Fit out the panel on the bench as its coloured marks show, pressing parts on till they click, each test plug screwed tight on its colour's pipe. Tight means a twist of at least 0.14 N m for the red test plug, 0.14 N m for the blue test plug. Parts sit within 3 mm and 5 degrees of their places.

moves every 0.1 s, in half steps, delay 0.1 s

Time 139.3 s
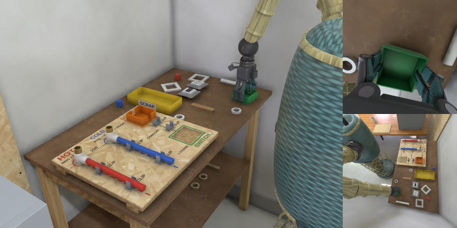C530 R581675600500600500568500573085e616505574

R486426480500490500500e547456462
R475418464500482500500e545452456
R459438448500472500500e518462460
R446466438500464500500
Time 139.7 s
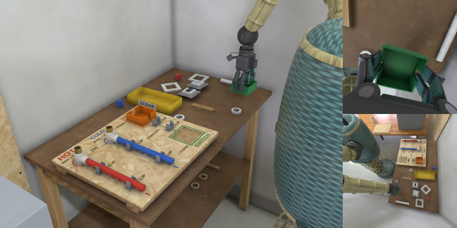C530 R577659595500600500561500579085e624496567

R443488433499462498500
R443496433497462500500
R444500432498462501500
R444500432498462501500e462498495
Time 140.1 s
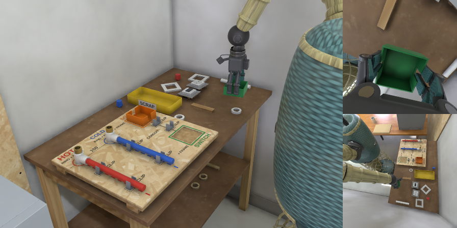C530 R565657581501600500536500593085e618492561

R443500430498460501500e465500495
R443500430498460501500e461502493
R444500432498462501500e457502491
R444500432498462501500e457502491
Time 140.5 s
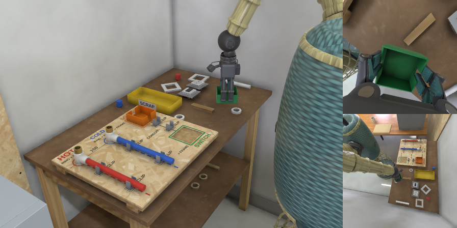C530 R551657564500600500503500600085e605491558

R444500432498462501500e456504490
R443500433498462501500e458506488
R443500433498462501500e457508491
R444500432498462501500e457508491
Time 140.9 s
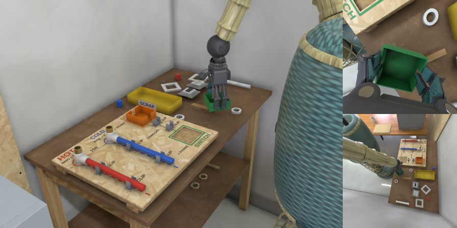C530 R541657551500600499478501598085e597491555

R444500432500462503500e454508491
R443500430498462501500e454512491
R442498431498460501500e454512491
R443500433500460500500e455516492
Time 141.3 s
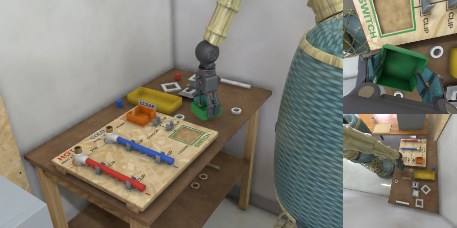C530 R529657536500600499451501587085e586493552

R443500433498462501500
R444502432498462501500
R447508435498464501500
R452516439498468501500
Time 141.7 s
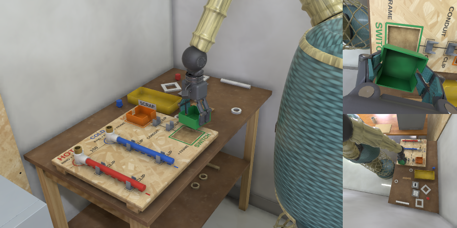C530 R517657521500600499428501569085e575496549

R466526458500476503500
R481530477500486503500e459520490
R493520490
R499506498500498500500
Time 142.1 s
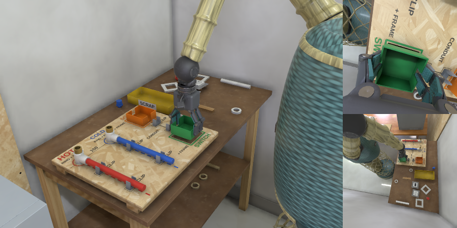C530 R511663513499600499418500557085e564501546

hold
hold
hold
R502502499502500499500
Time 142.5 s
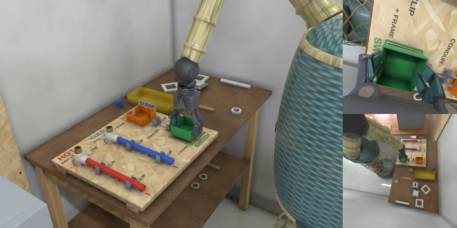C530 R511663513499600499418500557085e563501546

R502510499
R502516499
R500520500
R500520500
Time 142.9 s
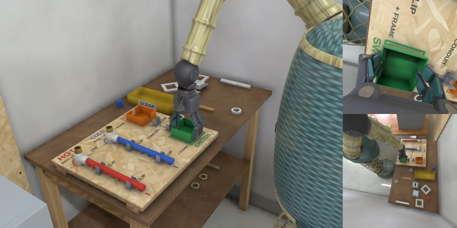C530 R511665513500600500418500557085e561502545

R500520500
R500524500
R500530500
R500538500
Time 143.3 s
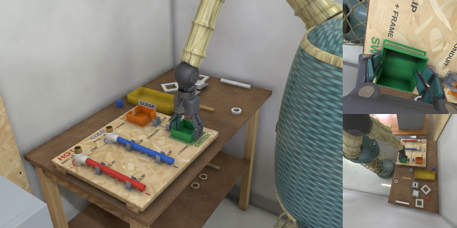C530 R511667513500600500418500557085e559503544

R500540500
hold
hold
hold
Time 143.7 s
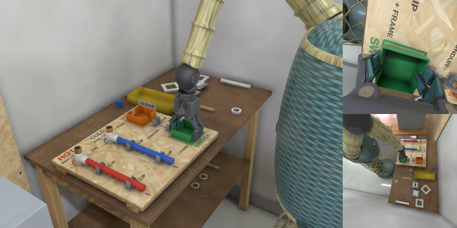C530 R511668513499600500417499556086e557503542

R500518500
R500506500501500502500
R500500500
R500494500
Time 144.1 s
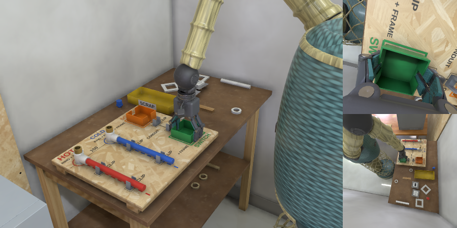C530 R511668513500600500417500556085e557503542

R500492500
hold
hold
R500492500501500502513
hold
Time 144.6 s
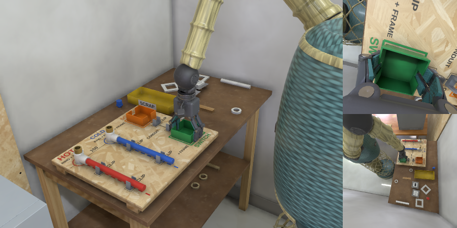C530 R511668513500600500417500556085e557503542

hold
R499500498500500500500
R500490500e515500514
R501468502
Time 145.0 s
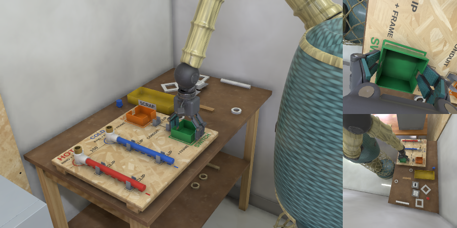C530 R511667513499600500418499557098e558502542

R508444511499504498500
R517422527498512497500
R529426551495520493460
R540448574495528489460e603500569
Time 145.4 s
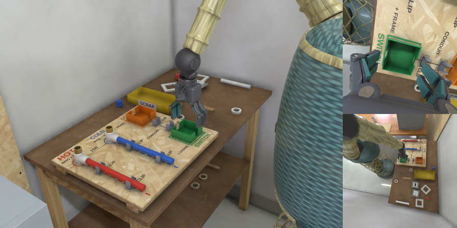C530 R514652519501600499422502563098e577497551

R549476590495534486460
R552492598495536486460
R554500597497536485479
R554500597498536484500e558518540
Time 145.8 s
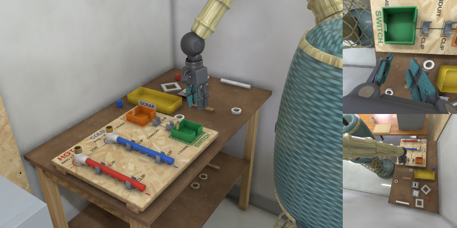C530 R523648537509599494439510578040e591499561

R553500600498536484500
R553502600500536483500
R554502597502536482500
R552500598502536482500e531512520
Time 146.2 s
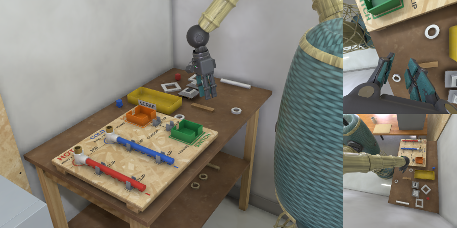C530 R536649560519597488467518593037e605503570

R553500600502536482500e529516521
R553502600503534480500e518512515
R553500600505534479500e510510510
R551498596506534481500e504510509
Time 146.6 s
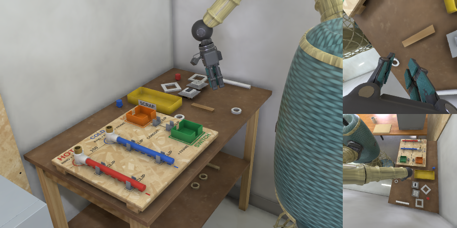C530 R547648582528594483494520598037e611506574

R552500598508534480500e497512510
R553500600507532478500
R553500600507532478500
R552500598509532479500e484518512
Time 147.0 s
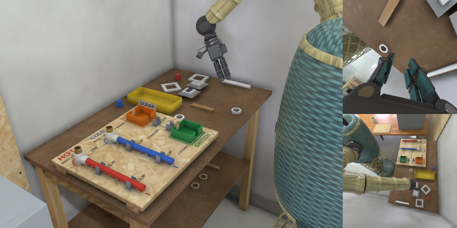C530 R557648601536591479518516597037e611508576

R554500597511532478500e480524514
R555500598511532478500
R551506596509530479500
R545514588509526479500
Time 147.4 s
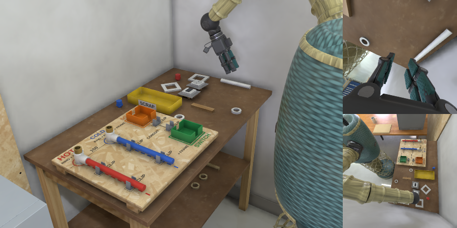C530 R568648622544586474542505590037e608513579

R539532573509522481500e467548526
R530552557510518486500e469556529
R521562537507512490500e471552525
R510554517
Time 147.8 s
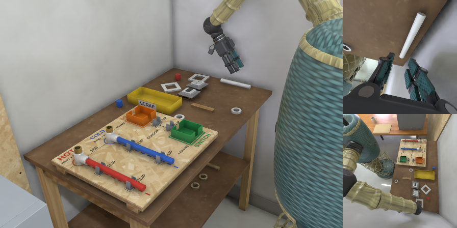C530 R576659637550582471557494582037e600526586

R502534506
R500514500
hold
hold
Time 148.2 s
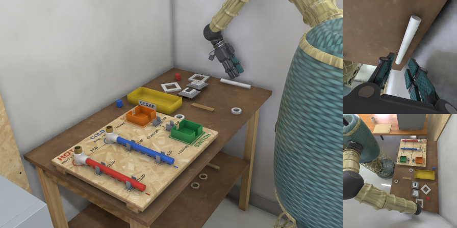C530 R576663638550582472557493582037e599529588

R500512500
R501524502
R502534503
R501536502
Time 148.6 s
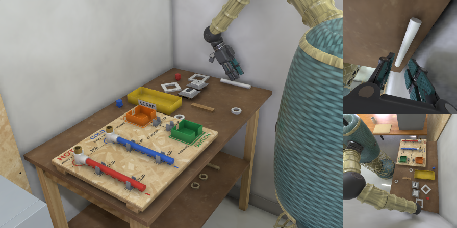C530 R576667638550582472557493582037e598531588

R502532499
R499522498
R499510498
hold
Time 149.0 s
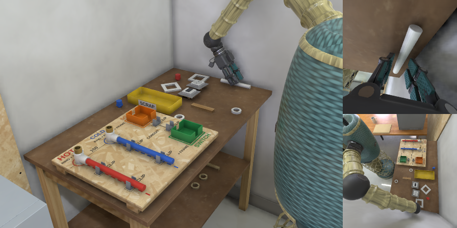C530 R577673639550582472557493582037e596536590

hold
R499498498500500500463
hold
hold
hold
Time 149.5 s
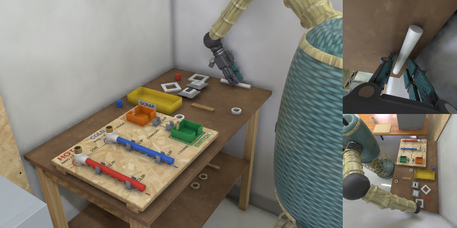C530 R577673638550582472557493582023e596536590

hold
hold
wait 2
R500478500
R499452498e516468488
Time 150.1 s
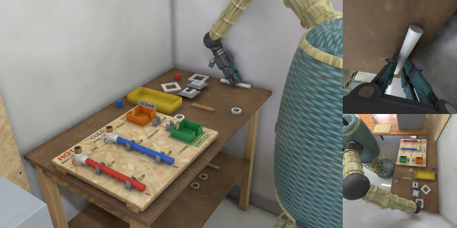C530 R577673639550582472557493582018e596535590

R497420492e523450481
R492404486e522438472
R479410473e511440468
R466428455
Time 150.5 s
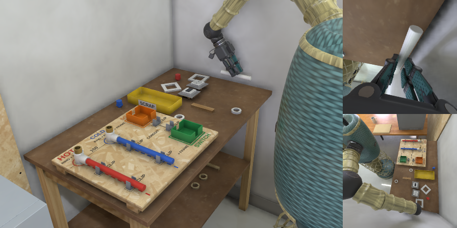C530 R576659637550582472557493582018e600526586

R452454439497500500500
R440472425
R432488418e467478474
R429496413
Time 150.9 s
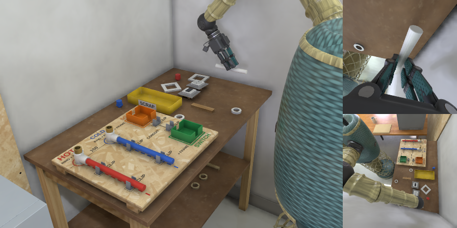C530 R566648625550582472556494582018e597516579

R431500412497500502500
R428500411
R429500413e462490478
R428500411498502501500
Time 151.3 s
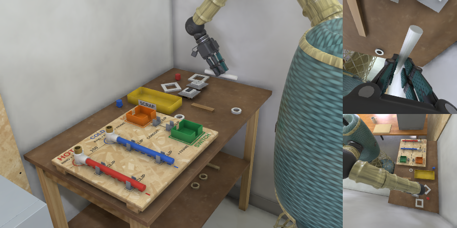C530 R551647606550582471556495583018e588512572

R429500410497502502500
R429500413
R429500413497500502500e457498474
R429500413e459500473
